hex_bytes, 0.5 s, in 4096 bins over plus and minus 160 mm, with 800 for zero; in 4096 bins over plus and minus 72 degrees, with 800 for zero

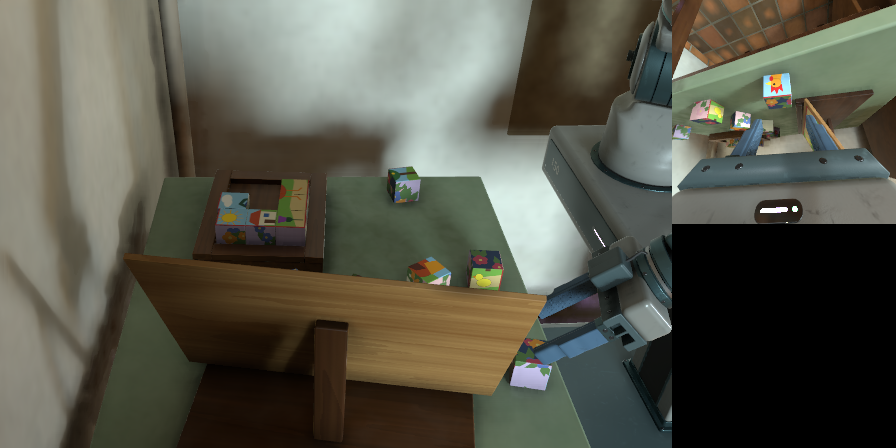R 242 531 554, -69 71 14, -20 0 -98, 62. Camera 612, 2 58 81, 100 -3 0

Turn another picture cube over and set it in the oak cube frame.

86480681E7F57FB7F5704
